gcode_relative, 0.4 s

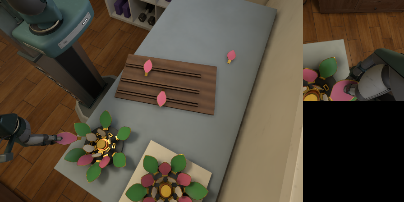R 343 -359 174, 48 36 -80, -64 -47 -60, 0, tips 15 39 124, 21 55 125, 4 52 125. Base. Camera 701 -266 710, -21 32 -92, 89 46 -4

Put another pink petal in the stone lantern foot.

G91 G1 X-0.1 Y-5.3 Z-47.4 A-0.3 B0.1 C-1.3 S0.0
